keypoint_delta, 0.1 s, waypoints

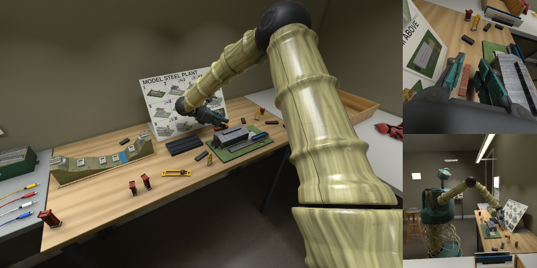R 106 520 784, 78 54 31, 37 -1 -93, 32. Base. Head -22 38. Camera 573, 0 61 79, 100 0 0

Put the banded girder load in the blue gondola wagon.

R499503501502501499501501498 B500500500 E502500
